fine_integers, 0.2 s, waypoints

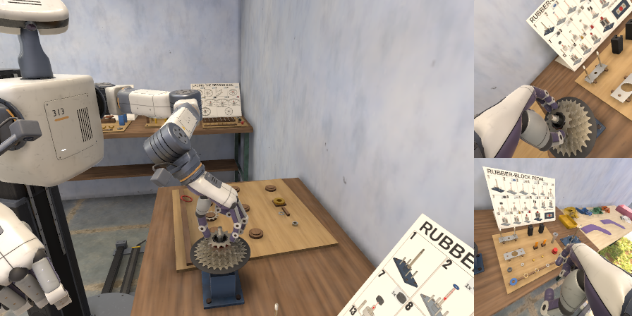R 449 -430 239, 14 28 -95, 87 -50 -2, 30, tips 16 16 107, 16 78 107, 6 44 74, -10 40 66, -21 39 59. L 592 -159 150, 1 -1 -100, -99 -12 -1, 43, tips 15 -19 124, 24 -76 126, 7 -79 126, -10 -43 56, -22 -42 51. Base. Camera 734 -654 526, -19 91 -36, 98 21 0
44940,-43004,23869,-25470,-14628,-3948,2953,1564,1617,10680,1597,7780,10719,593,4358,7392,-998,4014,6583,-2136,3880,5930,59161,-15920,15033,23456,-20837,215,4340,1513,-1901,12448,2373,-7598,12555,660,-7885,12551,-1002,-4320,5579,-2206,-4188,5070,0,0,0

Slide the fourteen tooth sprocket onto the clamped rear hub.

44931,-43013,23868,-25470,-14627,-3949,2986,1572,1601,10661,1594,7784,10713,594,4359,7402,-994,4016,6545,-2150,3892,5926,59161,-15919,14783,23452,-20836,211,2873,1611,-2824,12317,2350,-7364,12530,645,-7237,12414,-1013,-4343,5571,-2146,-4202,5130,-3,8,-3
